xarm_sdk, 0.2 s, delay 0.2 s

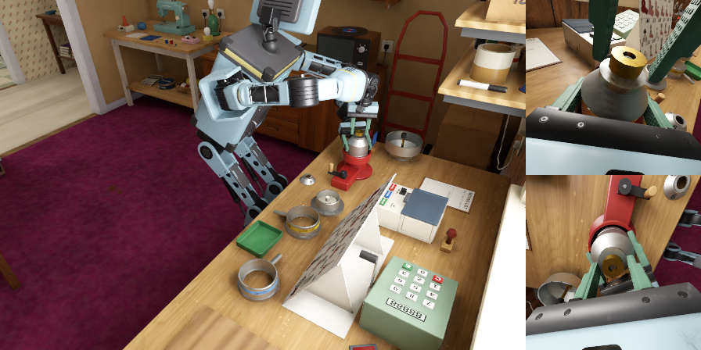R 530 -40 950, -1 -1 -100, -95 -30 1, 45. L 536 -48 882, 49 -81 -33, -85 -52 1, 85. Base. Camera 790 -1383 1687, -38 72 -58, 90 44 -3
right.set_servo_cartesian([529.8, -40.2, 950.3, 179.6, -0.2, -72.6])
right.set_gripper_position(346)
left.set_servo_cartesian([535.8, -47.9, 881.8, 178.4, -70.5, -57.1])
left.set_gripper_position(658)
base.move(0.0, 0.0, 0.0)

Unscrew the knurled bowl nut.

right.set_servo_cartesian([530.4, -39.3, 950.4, 179.7, -0.3, -82.9])
left.set_servo_cartesian([535.7, -47.8, 876.9, 178.0, -70.1, -56.7])
left.set_gripper_position(541)
base.move(-0.1, -0.1, 0.0)
